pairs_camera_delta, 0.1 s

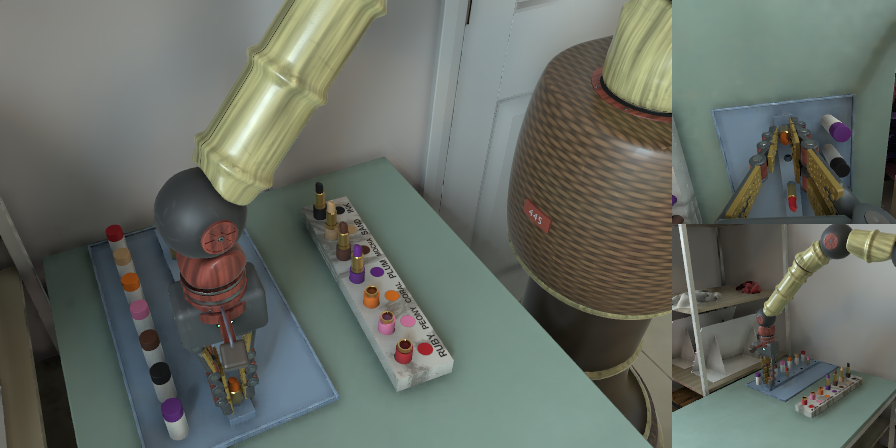R -121 195 754, 0 74 67, -93 25 -28, 17. Base. Camera 1480, 0 -74 -67

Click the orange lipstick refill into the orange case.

position x=+0 y=+0 z=+0 grip=-16 | base forward=+0 left=+0 turn_left=+0.0
